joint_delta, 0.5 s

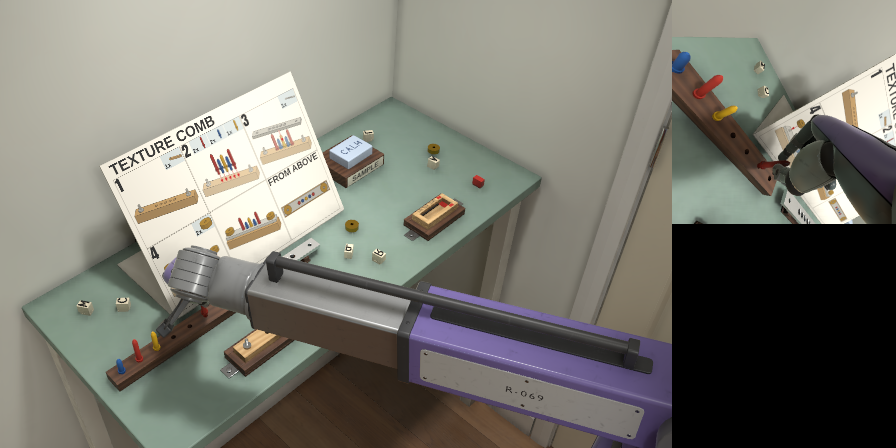R joints -14 86 193 -37 -62 26, 802 82 69, -6 -38 -92, 99 -16 0, 0, tips 16 42 122, 16 62 122, 7 35 82, -8 29 70, -17 31 62. Torso joints 664. Base. Camera 115 638 1030, 43 -59 -68, -81 -59 0

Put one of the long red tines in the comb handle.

R500555485516455465500t500507498i501495499m500499494r500500498l501500499 B500500500
